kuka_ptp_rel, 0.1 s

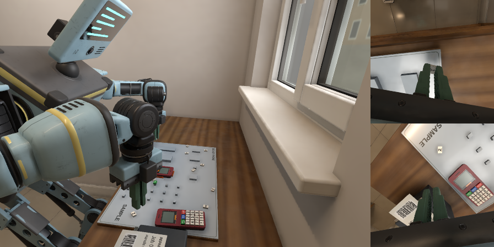R joints 134 59 -90 114 -82 96 -94, 477 -288 115, 0 0 -100, 52 86 0, 6. L joints 113 58 -77 134 88 -97 54, 392 233 47, 0 0 -100, 35 94 0, 9. Torso joints 281. Base. Camera 613 -682 460, -8 94 -34, 99 10 4

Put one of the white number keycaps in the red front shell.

R: PTP_REL {A1 -0.10, A2 0.03, A3 -0.06, A4 0.02, A5 -0.08, A6 -0.09, A7 -0.02}
R: GRIP(7.8)
L: PTP_REL {A1 1.13, A2 -4.20, A3 -1.14, A4 -1.57, A5 0.26, A6 -0.04, A7 -3.64}
L: GRIP(6.6)
SET_torso({t1 0.8})
